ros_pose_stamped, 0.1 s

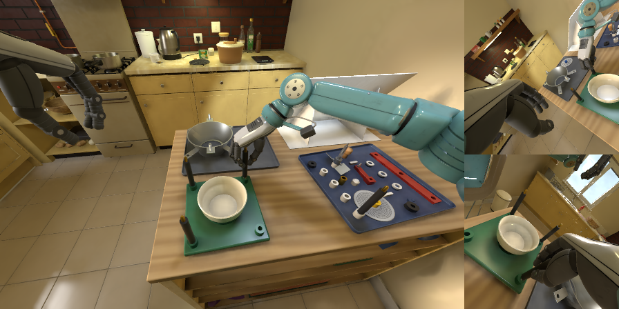R 517 -26 963, 0 3 -100, -18 98 3, 7, tips 15 36 124, 24 56 125, 7 59 125. L 383 238 1162, 0 0 -100, -99 14 0, 25, tips 15 -27 124, 23 -66 126, 6 -67 125. Base. Camera 179 3 1300, 74 2 -67, 3 -100 0
right_pose: {position: {x: 0.5175, y: -0.0260, z: 0.9632}, orientation: {x: 0.088, y: -0.996, z: -0.015, w: 0.001}}
right_gripper: {position: 0.0071}
right_thumb: {thumb_x: 0.0153, thumb_y: 0.0358, thumb_z: 0.1242}
right_index: {index_x: 0.0236, index_y: 0.0565, index_z: 0.1246}
right_middle: {middle_x: 0.0067, middle_y: 0.0593, middle_z: 0.1251}
left_pose: {position: {x: 0.3829, y: 0.2380, z: 1.1623}, orientation: {x: -0.655, y: 0.756, z: 0.001, w: 0.002}}
left_gripper: {position: 0.0247}
left_thumb: {thumb_x: 0.0149, thumb_y: -0.0269, thumb_z: 0.1242}
left_index: {index_x: 0.0233, index_y: -0.0661, index_z: 0.1256}
left_middle: {middle_x: 0.0060, middle_y: -0.0670, middle_z: 0.1252}
base: {forward: 0.0000, left: 0.0000, turn_left: 0.000}

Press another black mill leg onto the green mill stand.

right_pose: {position: {x: 0.5175, y: -0.0260, z: 0.9561}, orientation: {x: 0.088, y: -0.996, z: -0.015, w: 0.001}}
right_gripper: {position: 0.0000}
right_thumb: {thumb_x: 0.0162, thumb_y: 0.0520, thumb_z: 0.1183}
right_index: {index_x: 0.0223, index_y: 0.0498, index_z: 0.1219}
right_middle: {middle_x: 0.0059, middle_y: 0.0499, middle_z: 0.1205}
left_gripper: {position: 0.0252}
left_thumb: {thumb_x: 0.0149, thumb_y: -0.0265, thumb_z: 0.1246}
left_index: {index_x: 0.0233, index_y: -0.0663, index_z: 0.1257}
left_middle: {middle_x: 0.0060, middle_y: -0.0672, middle_z: 0.1253}
base: {forward: 0.0000, left: -0.0002, turn_left: 0.000}
